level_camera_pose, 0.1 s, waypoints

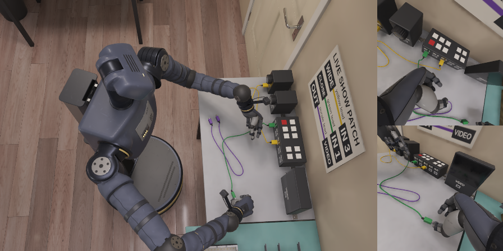R 259 1453 249, -13 93 35, 94 0 34, 12, tips 15 28 124, 15 65 125, 7 44 74, -10 40 66, -21 39 60. L 337 1372 512, 1 54 -84, -64 -65 -42, 19, tips 15 -23 124, 16 -70 125, 6 -44 74, -10 -40 66, -21 -39 59. Base. Camera 2322, 3 93 38, 100 -3 0
R565863312487593535594500534012t500500500i500500500m500500500r500500500l500500500 L584843378501554416436435458019t500500500i500500500m500500500r500500500l500500500 B500500500

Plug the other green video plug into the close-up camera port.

R565868315487593535594500534011r500500499 L585843378t500499500i499500499r500500499l499500500
